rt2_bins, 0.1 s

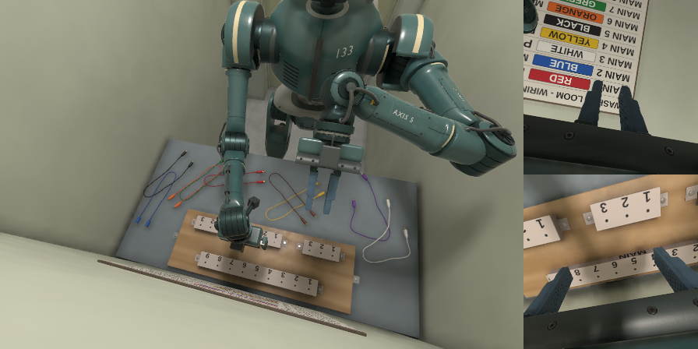R 560 -110 144, 2 2 -100, -1 100 2, 106. L 511 57 450, 82 0 -57, 0 100 1, 22. Base. Camera 676 18 906, -41 -16 -90, -24 97 -6

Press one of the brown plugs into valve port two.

0 124 140 127 136 117 136 101 128 128 128 128 128 128 203 128 128 128
